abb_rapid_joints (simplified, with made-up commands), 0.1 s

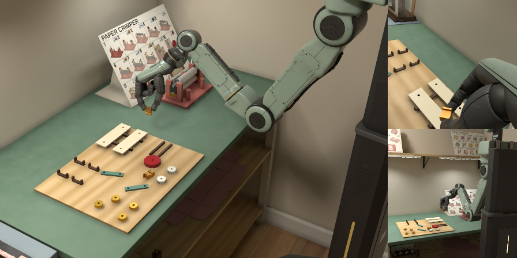R joints -4 22 105 27 -96 -11, 630 167 149, -12 22 -97, 86 51 1, 4, tips 19 39 148, 21 71 150, 8 53 77, -13 51 68. Torso joints 637. Base. Camera -440 1326 1099, 50 -67 -55, -79 -62 3
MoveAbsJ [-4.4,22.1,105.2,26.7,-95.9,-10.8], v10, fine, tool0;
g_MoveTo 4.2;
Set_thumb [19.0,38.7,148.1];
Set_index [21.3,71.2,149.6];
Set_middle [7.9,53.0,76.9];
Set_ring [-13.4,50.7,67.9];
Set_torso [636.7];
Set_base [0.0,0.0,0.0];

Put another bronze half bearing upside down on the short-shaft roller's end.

MoveAbsJ [0.1,25.4,104.4,26.7,-101.0,-26.0], v400, fine, tool0;
g_MoveTo 0.0;
Set_thumb [21.3,52.3,144.2];
Set_index [23.1,59.0,145.2];
Set_middle [7.9,53.9,75.9];
Set_ring [-13.4,50.8,67.6];
